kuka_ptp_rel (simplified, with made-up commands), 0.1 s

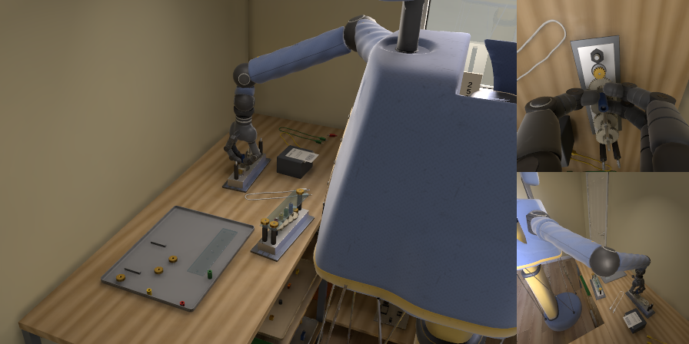R joints 78 70 -102 88 -64 -8 116, 693 -676 83, 6 -6 -100, 98 -16 7, 5, tips 0 -16 159, 15 10 159, -15 12 160. Torso joints 845. Base. Camera -69 1045 1127, 32 -80 -50, -93 -38 1

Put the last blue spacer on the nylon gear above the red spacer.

PTP_REL {A1 -0.28, A2 -0.10, A3 0.02, A4 -0.19, A5 0.27, A6 -0.03, A7 -0.10}
GRIP(0.9)
